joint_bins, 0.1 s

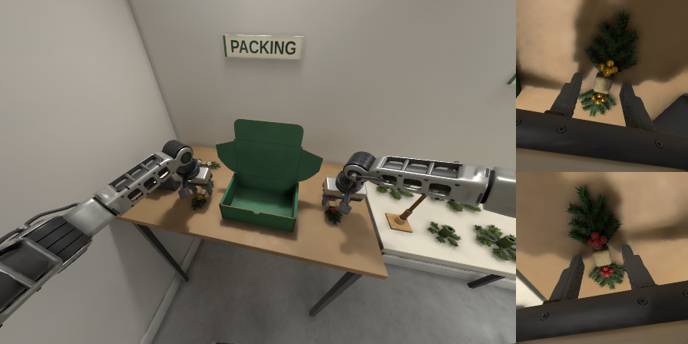R joints 78 44 -102 89 -110 62 -122, 513 -236 20, 22 -2 -98, 11 99 0, 50. L joints 45 34 -45 80 48 -84 24, 544 238 20, 22 -5 -97, 9 100 -3, 50. Torso joints 422. Base. Head 3 42. Camera 124 5 502, 74 4 -67, 6 -100 0

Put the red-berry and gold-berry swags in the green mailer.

128 128 128 128 128 128 128 42 128 128 128 128 128 128 128 42 128 128 128 128 128 128
